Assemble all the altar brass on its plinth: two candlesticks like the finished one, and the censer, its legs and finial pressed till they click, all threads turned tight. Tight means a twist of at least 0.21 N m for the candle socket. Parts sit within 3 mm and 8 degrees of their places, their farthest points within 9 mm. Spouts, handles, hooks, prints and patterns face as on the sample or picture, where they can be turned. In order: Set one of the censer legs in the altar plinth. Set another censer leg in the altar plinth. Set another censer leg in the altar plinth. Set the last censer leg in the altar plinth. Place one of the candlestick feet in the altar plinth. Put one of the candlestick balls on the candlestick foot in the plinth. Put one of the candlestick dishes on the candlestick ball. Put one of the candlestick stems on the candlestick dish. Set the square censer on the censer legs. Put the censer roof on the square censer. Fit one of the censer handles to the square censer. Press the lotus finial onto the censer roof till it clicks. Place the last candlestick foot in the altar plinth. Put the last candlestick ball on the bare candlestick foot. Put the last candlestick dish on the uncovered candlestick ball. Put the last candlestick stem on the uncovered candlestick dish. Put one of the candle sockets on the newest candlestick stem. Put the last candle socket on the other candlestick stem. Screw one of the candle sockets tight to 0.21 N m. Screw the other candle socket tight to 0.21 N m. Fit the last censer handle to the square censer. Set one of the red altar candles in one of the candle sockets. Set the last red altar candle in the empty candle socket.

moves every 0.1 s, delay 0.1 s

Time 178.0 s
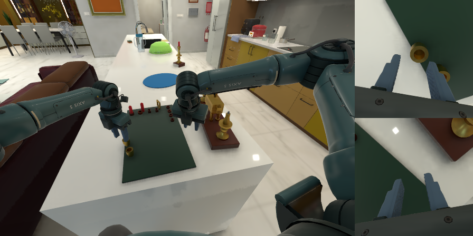C538 R515593351513595529592499461033e579524323 L445608353500600500590500456042e418543283 E478538

hold
hold
L500500500
L500502500
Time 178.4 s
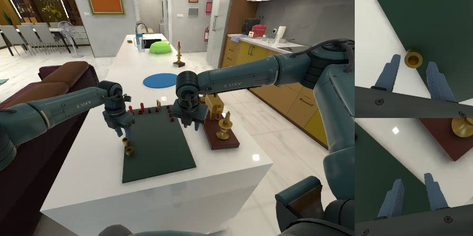C538 R515593351513595529592499461033e579524323 L445608354500600500590500456042e419543284 E478538

L500509501
L499516500
L499517500
L499514500
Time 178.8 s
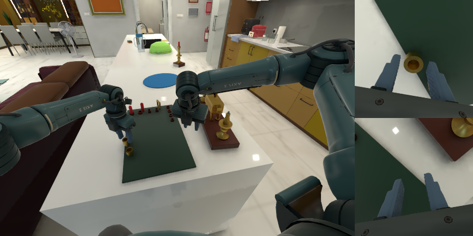C538 R515593351513595529592499461033e579524323 L445613354500600500590500456042e420546284 E478538

L500508500
hold
hold
L500500500500500500460
L500500500500500500460
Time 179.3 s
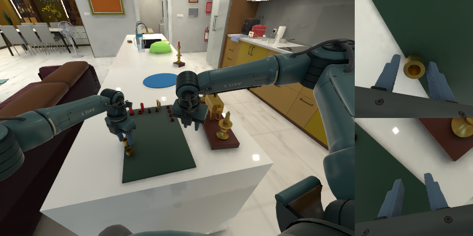C538 R515593351513595529592499461033e579524323 L444615354500600500590500456038e420547284 E478538

L500500500500500500462
hold
R498500500500500500509 L500499500
R490502498499497500500 L500492500
